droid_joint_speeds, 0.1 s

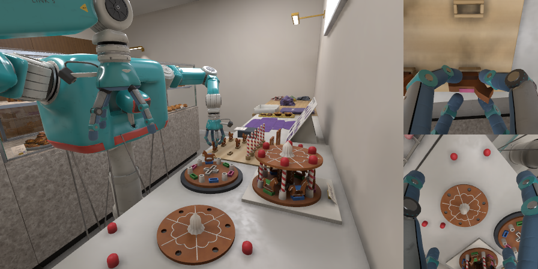R joints 77 71 -51 129 106 -101 -13, 334 -246 1137, 0 0 -100, 0 100 0, 126, tips 0 -73 123, 72 0 123, 0 72 123, -72 0 123. L joints 48 86 -75 137 -112 68 15, 277 349 906, 0 1 -100, 64 -77 -1, 31, tips 0 22 123, 22 0 122, 0 -22 123, -22 0 123. Torso joints 516. Base. Camera 671 -536 1224, -45 85 -27, 89 45 -5

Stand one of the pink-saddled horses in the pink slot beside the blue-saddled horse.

[0.00, 0.00, 0.00, 0.01, 0.00, 0.00, 0.01, 0.00, 0.000, 0.000, 0.000, 0.000, 0.000, 0.000, 0.000, 0.000, 0.000, 0.000, 0.000, 0.000, -0.03, -0.01, -0.01, 0.00, -0.04, -0.01, 0.01, 0.73, 0.000, 0.000, 0.000, 0.000, 0.000, 0.000, 0.000, 0.000, 0.000, 0.000, 0.000, 0.000, 0.000, 0.000, 0.000, 0.00]
